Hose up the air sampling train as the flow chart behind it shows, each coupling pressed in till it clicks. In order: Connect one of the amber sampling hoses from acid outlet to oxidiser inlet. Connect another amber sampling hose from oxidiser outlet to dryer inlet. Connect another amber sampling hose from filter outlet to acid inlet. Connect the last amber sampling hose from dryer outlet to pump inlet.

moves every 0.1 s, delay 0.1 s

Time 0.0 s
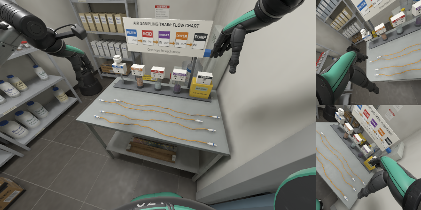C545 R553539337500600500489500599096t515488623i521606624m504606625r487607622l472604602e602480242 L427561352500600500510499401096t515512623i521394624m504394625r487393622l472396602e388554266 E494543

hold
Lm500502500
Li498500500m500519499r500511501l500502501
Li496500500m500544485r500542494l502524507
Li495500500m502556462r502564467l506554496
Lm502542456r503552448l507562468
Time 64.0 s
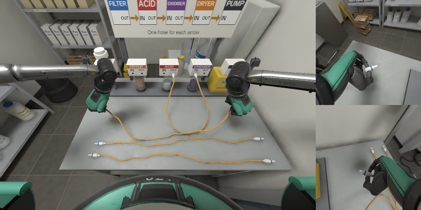C554 R584605325500592540575527439003t518534606i518558608m507545563r490543556l478542551e619529265 L437605329494592538570477568003t518466606i518442608m506455562r490457556l478458551e395532283 E500549

R480488520501484503500 L527487517501518498500
R481489521501484502500 L527489518501519498500
R481490523501484502500 L526491519500519498500
R482491523501484502500 L526491519500519499500
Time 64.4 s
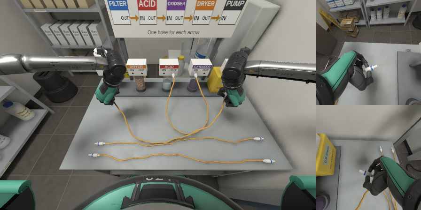C554 R576601333488591540585530457003t518534606i518558608m507545563r490543556l478542551e617528268 L448601336506592538583475549003t518466606i518442608m506455562r490457556l478458551e399530287 E500549

R483492523501483501500e491492511 L525492520501518500500
R484493523501484500500 L523493521501518500500
R485495524501484500500i501492496 L520495521501519500500t501494497i502508495
R486498524501484500500t501508496i502490495 L518498522501519501500t501492497i502509495
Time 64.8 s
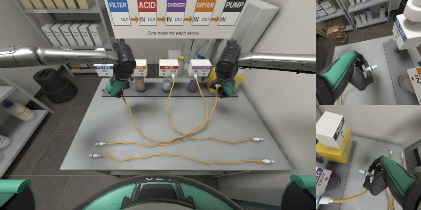C554 R568598344478590537593531479003t518534606i518558608m507545563r490543556l478542551e613525274 L459599345516592535593474524003t518466606i518442608m506455562r490457556l478458551e406529292 E500549

R488499526502485500500t500506497i501492496 L517499524501517501500t501490496i502511494
R490501527502488500500t501508496i502491495 L515501526501514501500t501492496i501509495
R492503528501493500500t500506497i501492496 L511503527501508500500t501490495i502511494
R494505526t501508496i502491495 L507505525t501488494i502512493
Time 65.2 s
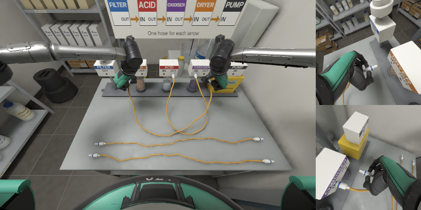C554 R563599356471590533595531498003t518534606i518558608m507545563r490543556l478542551e607526280 L467599357523592531597476501003t518466606i518442607m506455562r490457556l478458551e413529296 E500549

R497504516t501510495i502489494 L503503516t502487493i503513492
Rt501511494i503488493 L501501505t502485492i503514491
Rt501510495i502489494 Lt502487494i503513493
Rt500505498i500493497m500501499 Lt501492497i502509496
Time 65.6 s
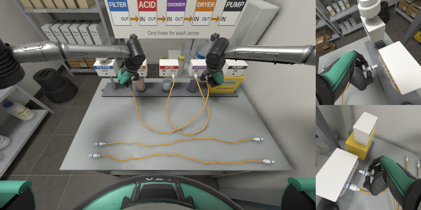C554 R562600360471590533595531499002t518534605i522558608m507545563r490543556l478542551e605526283 L468600361523592531597475501002t519466606i518442607m506455562r490457556l478458551e416529297 E500549

Rt501505498i497493496 Lt500495498i501506497
hold
Li501507496
L500500500500501500500
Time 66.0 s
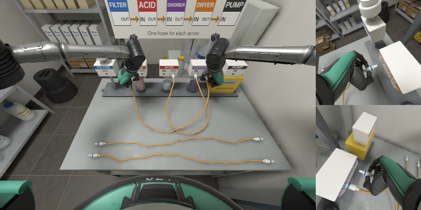C554 R562600360471590533595531499003t518534606i518558608m507546562r490543556l478542551e605526283 L468600361523592532597475501003t518466606i518442608m506455562r490457556l478458551e416529297 E500549

R500499500
hold
hold
hold
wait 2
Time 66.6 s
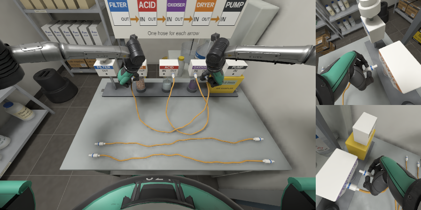C554 R562600361471590533595531499003t518534606i519558608m507546562r490543556l478542551e605526283 L468600361524592532597475500003t518466606i518442607m506455562r490457556l478458551e415530297 E500549

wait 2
R500499503498499500500 L499499504499501500500
R500499506497499500500 L498498508497501500500
R500500507 L498499509
R500500507 L499500508499501500500
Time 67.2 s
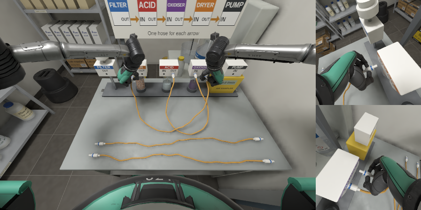C554 R562599362471590531595531499003t518534606i519558608m507546562r490543556l478542551e604526284 L467600363524592530597475500003t518466606i518442607m506455562r490457556l478458551e416530298 E500549

R500499506 L500500507
R500499505 L500499505
R500500504 L500499504
R500500503 L500499504
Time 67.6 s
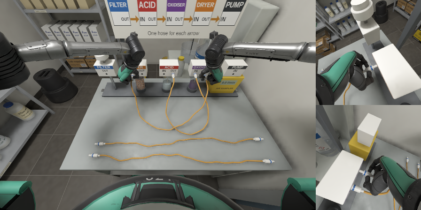C554 R562600365471590531595531499003t518534606i519558608m507546562r490543556l478542551e602527285 L467600366524593528597475500003t518466606i518442607m506455562r490457556l478458551e418530298 E500549

hold
Lt501493497
Ri501493496 L500500501t501491496i502509495
Lt501490495i502511494
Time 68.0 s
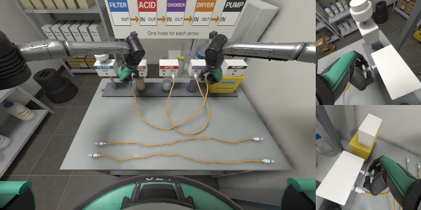C554 R562600365471590531595531499003t518534606i518558608m507546562r490543556l478542551e602527286 L467600366524593529597475499003t518466606i518442607m506455562r490457556l478458551e418530298 E500549

R500500502t501509496i502490494m500499501 L500500502t502486493i503514492
R500499506 L501500506t503480488i504519487m500500501
R499499510t502511495i503488493 L502499511t504478487i505520486
R498500512t503514493i503486491 L502499513t504478487i505521485
R498501513t503516491i502484489 L502500514
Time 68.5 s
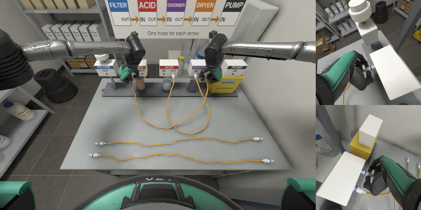C553 R563599367471590531595531499002t518534606i520558608m507545563r490543556l478542551e601527287 L467600368524593529597475500002t518465605i518442607m506455563r490457556l478458551e420530300 E500549

R496500513t503517491i499481487 L502500514m500500499
R497501513t505519489i503480486 L502500515
Rt506520489i505479486
Rt504520489
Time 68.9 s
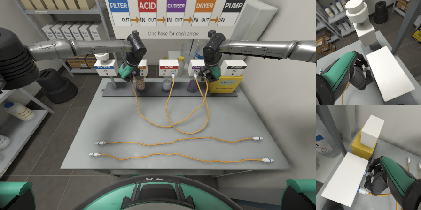C553 R562600370471591531595531498001t516535604i519558607m507545563r490543556l478542551e599528290 L468600371524593529597475500001t517464605i518442607m506455563r490457556l478458551e422531301 E500549

L502501511
hold
hold
R497501511
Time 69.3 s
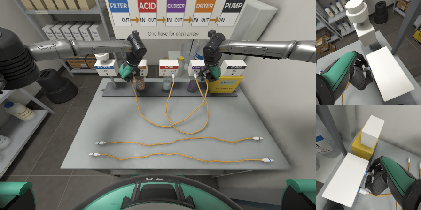C553 R562599370471590532595531498001t514536604i518559607m507545563r490543556l478542551e599528290 L468600371524593529597475500001t517464605i518442607m506455562r490457556l478458551e422531301 E500549

R497502512
R498502513
R498502511
hold
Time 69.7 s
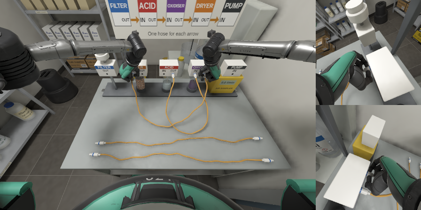C553 R562600371471590531595531498001t514536604i518558607m507545563r490543556l478542551e598528290 L468600371524593529597475500001t516464605i518442607m506455562r490457556l478458551e422531301 E500549

hold
R499501506 L501500507
R500500501 L500500502
R500500499 L500500500
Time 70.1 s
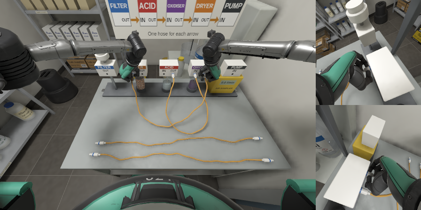C553 R562600370471590532595531498001t515536605i518558607m507545563r490543556l478542551e599528289 L468600371524593529597475500001t517464605i518442607m506455562r490457556l478458551e421531300 E500549

R500500498 L499500499t503479487i505522486
R500500498 L499500499
R500500499499500500500
Rt504516490i504483489m500501499
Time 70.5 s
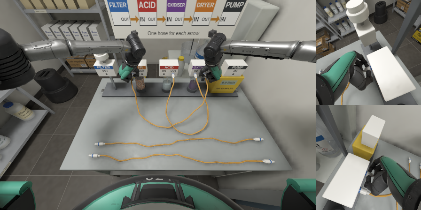C554 R562600369471590531595531499001t516535605i518558607m507545563r490543556l478542551e600527287 L467600369524593529597475500001t518465605i518442608m506455562r490457556l478458551e420530299 E500549

Rt503512494i503486493m500501498r500501499l500501499 Lt502482489i504518488
Rt502508497i502491496 Lt501488494i502513493r500499499
Rt500503499i501496499m500499500r500500499l500500499 L500500500t500496498i501505498r500500499
R500500500t499500500i500500499m500499502r500499501l500499501 L500500501t500501500i498500500r500501500
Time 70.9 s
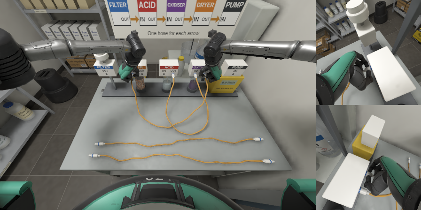C554 R562600369471591531595531498002t516535605i518558608m507546561r490544555l478542550e600527287 L467600369524593529597475500002t518465605i521442608m506455562r490457556l478458551e420530299 E500549

Rt499499499i499500499 Li494499499r500501500
Rt500498499i500501499m500500501 L500500502t500502500i498499499
Rt500497499i500501499 L500500501t500502499i499499499
R500498499t500494500i499506499m500500502r500500501l501500501 L500498499t500506500i499494500m500501502r500500501l500501501
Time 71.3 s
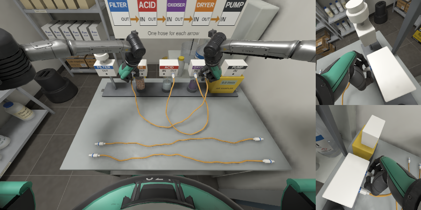C554 R562600369471591531595531498004t516533605i518560608m507545563r490543556l478541551e600527287 L467600369524593529597475500004t517467606i519440608m506455562r490458556l478458551e420530299 E500549

R502491495t501492502i499508500m500499506r500500503l500500503 L499492495t500508501i499492499m500501506r500499504
R505485489t501496501i499506500m500498507r500499504l500499504e510490491 L497485489500499500500t500506501i499493500m500500507r500501505l500501504
R509484478500504501500t501499501i500502501m500499507r500498507l501498506 L494484478500495500500t500501501i500497500m500500506l501501503e486489494
R512488469499509503500m500500505 L493488468499491500500t500499500m500500506r500503504l501501506
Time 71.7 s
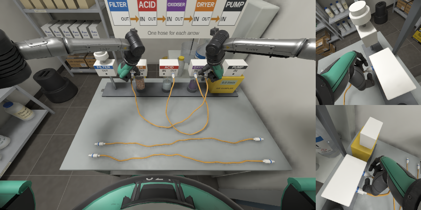C554 R564595365471590531595531498014t517526606i517568607m507543569r490542559l478541554e604524283 L466596366524593529597475501016t517475606i517432607m506456568r490458560l478460553e416527297 E500549

R514491467499513504500m500501504r500501503l500500503 L492491466499487499500i500501500m500501505r500502504
R516495468499517504500r500500502l500500502 L492495467499483499500l500501504
R518498469500518504500r500500502 L491498467499481500500r500500502l500500502
R521500469500518504500r500499502 L490500467499481500500r500500502
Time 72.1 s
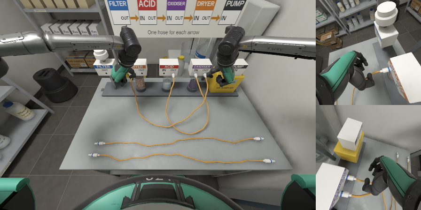C554 R570592351473589536590537478014t517527606i518567608m507544574r490541564l478540559e613524274 L463592352518593533594474521014t517474606i517433608m506457574r490460564l478461558e410525294 E500549

R523501468500518503500 L488502466499481500500
R524502466500518502500 L487503465499481500500r500499501e487499492
R525505466500518501500 L487505464499482501500e490494493
R526507467499518500500e514506473 L486506465499481502500e490494493
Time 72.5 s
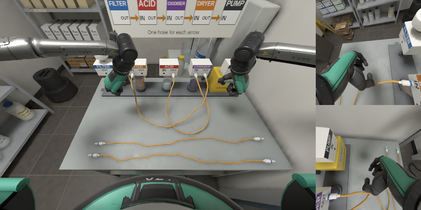C554 R579592339478588543581540458014t517527606i518567608m507544574r490541566l478539559e619526265 L458593339509593536587474543014t517473606i517433608m506457574r490460566l478461559e406526292 E500549

R527508468499518499500e512506474 L486508466499481502500e490499493
R527508469499517497500 L486509466499481502500e491498493
R527511469498517496500 L486511466498481503500e493495494
R527512470498517496500 L486512467498482504500e494499495
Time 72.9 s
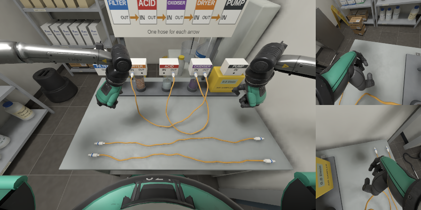C554 R592596324493588546567538436014t517527606i518567608m507544574r490541566l478539559e625529251 L450596323495593537570477568014t517473606i517433608m506457574r490460566l478461559e401523288 E500549

R526514471497517495500 L487514469498482504500
R525516472496517495500 L487516470497482504500
R523516475495517494500 L487516473497482504500
R521517477494517494500 L488517474497482504500
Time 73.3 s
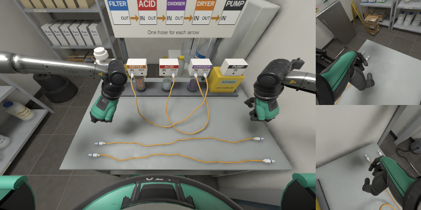C554 R602602313508590543553533422014t517527606i518567608m507544574r490541566l478539559e627532245 L445602311482593532554482583014t517473606i517433608m506457574r490460566l478461559e398525286 E500549

R519519479494516494500 L490519476496483504500
R518520481493516494500 L491519479496483504500
R515520483492516494500 L492520481496483504500
R513521485491516494500 L493521483495484503500
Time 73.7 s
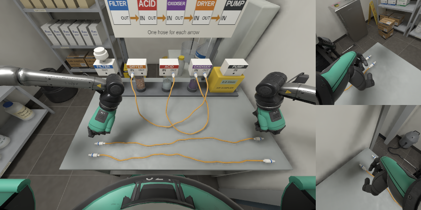C554 R613611302527592528531519407014t517527606i518567608m507544574r490541566l478539559e627534246 L439610299468593519528490595014t517473606i517433608m506457574r490460566l478461559e396532284 E500549

R510522488491515495500 L494522486495484503500
R508522491492515495500 L495522488495484503500
R505524492492513496500 L497523490496486503500
R503523494493511498500 L498522492497489502500
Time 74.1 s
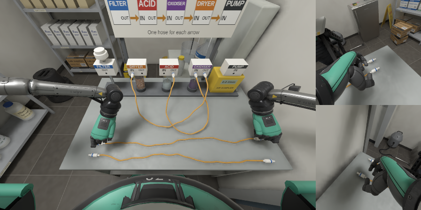C554 R617621296539592509510505401014t517527606i518567608m507544574r490541566l478539559e624536255 L436620292460592504505498600014t517473606i517433608m506457574r490460566l478461559e396538284 E500549

R501514497497506499500 L499514496498494501500
R500504499 L500505499
R500500499500500500500
hold
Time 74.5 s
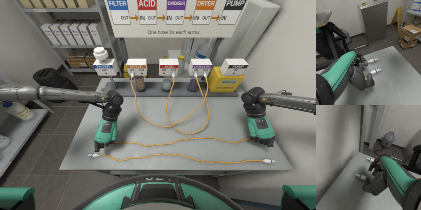C554 R618626295541591501503500400014t517527606i518567608m507544574r490541566l478539559e623537258 L436625291458591498497501600014t517473606i517433608m506457574r490460566l478461559e396540284 E500549

hold
R506510501 L494511500500499499500
R510521501500499500500e496503508 L489521499
R508524501 L491524499
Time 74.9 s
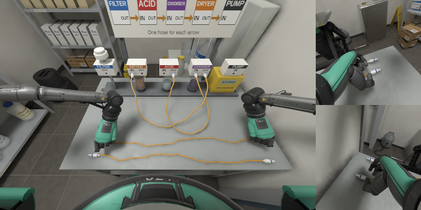C554 R620629295541591501503500400014t517527606i518567608m507544574r490541566l478539559e622538260 L434628291459591498497500600014t517473606i517433608m506457574r490460566l478461559e396542284 E500549

R504521501 L496521500
R501516500 L499516500
R500510499e499508501 L500510500501500500500
R500504499e501506497 L500505499
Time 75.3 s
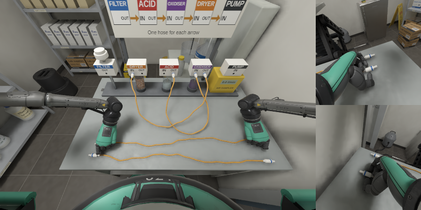C554 R621637295541591501503500400013t517527606i518567608m507544574r490541566l478539559e620541263 L433636291459591498497501600014t517473606i517433608m506457574r490460566l478461559e397545284 E500549

hold
Rm499500501
Ri499501500
Rt500502501i500498500 Lt500497501i500502501
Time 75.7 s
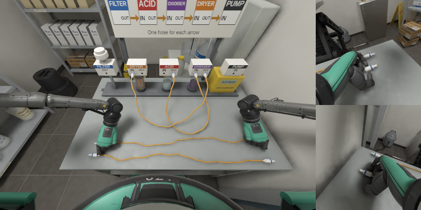C554 R621637295541591501504500400013t518527606i518566607m506544574r490541566l478539559e620541262 L433637291459591499496500600013t518473606i517433607m506457574r490460566l478461559e397545285 E500549

Rt500504501i500496501 Lt500495501i500504501
R500501500 L501501500t500495500
Rt499504500i500495500 Li500505500
Ri500495500 Li500505500
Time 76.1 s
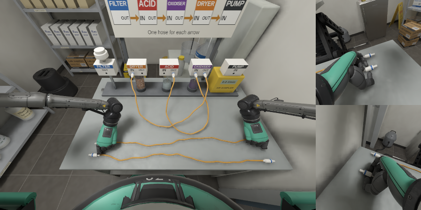C554 R621637295541591501504500400008t518530606i518564608m506544574r490541566l478539559e621541262 L433637291459591499497500600008t518469606i518437608m506457574r490460566l478461559e397545285 E500549

Rt499502500i500495500 Lt499499500
Rt499502500 Lt499498500i500503500
Rt500503500i500501500 Lt499501500i500501500
Rt500506497i501493496m500500499r500500499l501500499 Lt501493496i502508496m500500499r500500499l500500499
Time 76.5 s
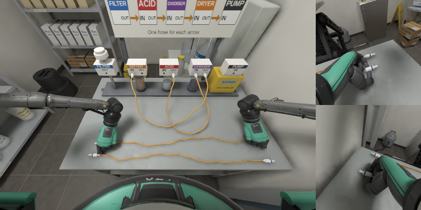C554 R621637295541591501504500400004t518532606i518560608m506543574r490541566l478539559e620541262 L433637290459591499496500600004t518468606i518440607m506457574r490460566l478461559e397545285 E500549

Rt501513493i503486492m501500497r500500497l501500497 Lt501485492i503515491m500500497r500500497l500500497
Rt502516490i504482489 Lt502481490i504518489l501500497
R500500499t502514492i503485491m500500497r500500497 Lt501485493i502514492m500500497r500500497
R500496499t501514493i502485492m500500497r500500497l500500498 L500496500t501490496i501510496m500500497r500500497l501499498
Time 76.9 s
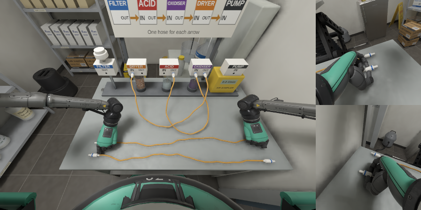C554 R621637295541591501504500400001t518535605i519558606m507543572r490540563l479539557e620541262 L433637290459591499496500600001t518466605i519442606m506457571r490460563l479460556e397545284 E500549

R501491499t501512495i502488494m500500497l500500498 L500492499t500492497i501508497m500500497l501499498
R501484498t500507498i501492497m500500497r500500497l501501498 L500485498t501495498i501506498m500500497r500500497l500500498
R500481496t501505498i501493497m500500497r500500497l501501498 L500481496i501507497m500500497r500500497l500500498
R500487497m500500497l500501498 L500486497t501494497m500500497l500500498
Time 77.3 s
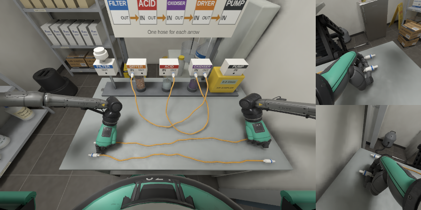C554 R621634295541591501504500400002t518534605i518558607m507544568r490540560l479540555e622540260 L433634290459591499497500600002t518466606i518442608m507457568r491460560l479460554e396543284 E500549

R500495499m500500497r500501497l500500498 Li501507496m500500497r499499497l500499498
Rm500500497l500501498
Lt500494497m500499498l500499499
Rm500501498r499501499l500501499
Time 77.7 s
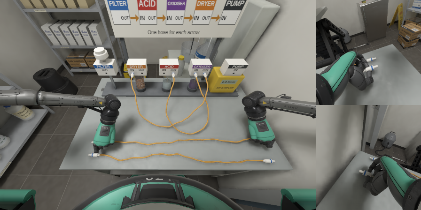C554 R621630294541591501504500400002t518534606i518558608m506544565r491541557l479541552e623539258 L433630289459591499497500600002t518466606i518442608m507456565r490459557l479459552e395542283 E500549

Lr500498499l500499499
hold
hold
hold
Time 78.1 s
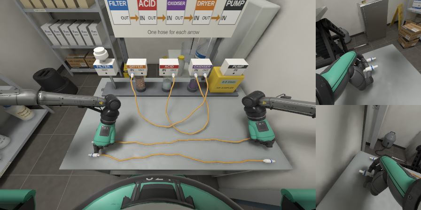C554 R621630294541591501504500400003t518534606i518558608m506545563r490542556l478542551e623539258 L433630289459591499496500600003t518466606i518442608m507456563r490457556l478458551e395542283 E500549

L500499500
R499498502501498501500 L500497501500502499500
R497492508503492501500 L499490504502508499500
R493486514506486501500 L499482509503514499500
R487483518508483502500 L499479512504518499500
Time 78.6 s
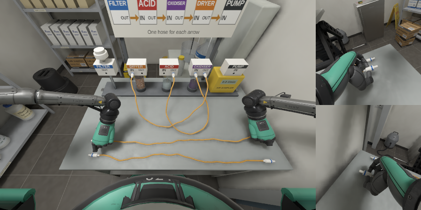C554 R620627298539591510515505401003t518534606i518558608m506545563r490542556l478542551e623538256 L433626292461592505508498600003t518466606i518442608m507456563r490457556l478458551e394540283 E500549

R480483518507483503500 L499479514504518499500
R473483519506483503500 L499480516503518498500
R467482520506483503500 L498480518503518498500
R461482521505483503500 L497480520503518498500
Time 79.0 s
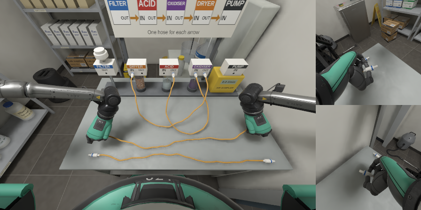C554 R610621306531591526536514408003t518534606i518558608m506545563r490542556l478542551e624536255 L433619298466592518531492595003t518466606i518442608m507456563r490457556l478458551e394536283 E500549

R458483521504483503500e492491519 L498481521502518498500
R455483521503483503500e489492523 L498483521502518499500
R454484520502484503500t500506497i501492496r500501499e487493525 L498485522501517499500
R453485520501485503500i501493496 L498485523501516499500
